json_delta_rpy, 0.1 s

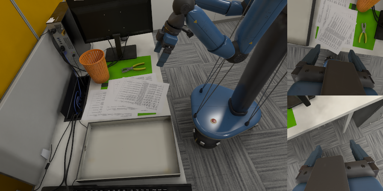R 419 -265 835, 53 0 -85, 0 -100 0, 94. L 479 257 990, 41 8 -91, 18 -98 0, 94. Base. Camera 425 849 1436, 16 -62 -76, -99 -12 -11

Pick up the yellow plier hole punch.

{"right": {"position": {"x": 8.4, "y": 22.3, "z": 2.9}, "rotation": {"roll": 0.0, "pitch": 0.0, "yaw": 1.5}, "grip": 0.85}, "left": {"position": {"x": -4.6, "y": -2.1, "z": -6.1}}}
